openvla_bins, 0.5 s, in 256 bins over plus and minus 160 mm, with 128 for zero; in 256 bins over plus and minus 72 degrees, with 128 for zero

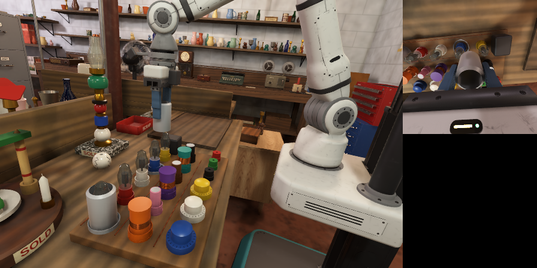R -108 -61 568, -8 93 35, 25 -32 91, 48. Camera 340, 9 -93 -35

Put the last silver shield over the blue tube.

119 140 113 128 128 128 98
